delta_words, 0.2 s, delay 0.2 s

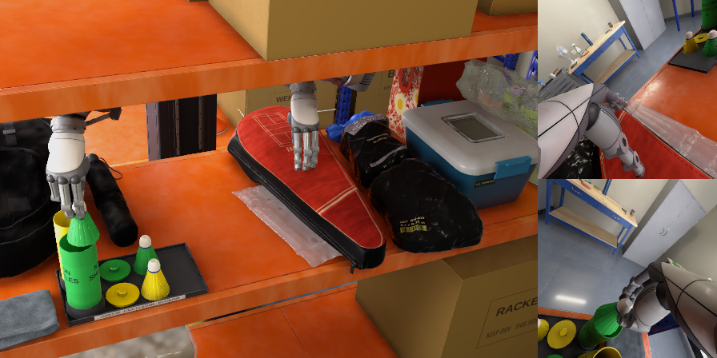R -335 796 1071, 1 100 -7, 3 -7 -100, 18, tips 15 30 134, 26 65 136, 7 63 135, -11 47 60. L 117 877 1454, 0 100 0, -15 0 99, 104, tips 9 10 133, 25 -112 135, 6 -113 135, -11 -113 131. Base. Camera 1064, 3 55 83, 100 -5 0

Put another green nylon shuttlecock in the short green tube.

R left 8 down 1 near 4 tipaway 0 close 15t501509498i499493498m499498499r500499500 L right 0t500500500m500500500r500500500 B500500500
